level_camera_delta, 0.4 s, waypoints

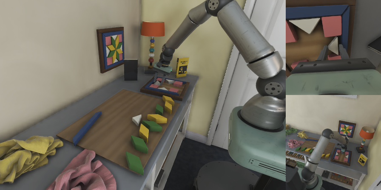R 116 411 989, -19 98 8, -90 -21 39, 38. Base. Camera 446, 1 46 89, 100 -3 0

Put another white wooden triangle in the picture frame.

R491498504505500512500 B500500500
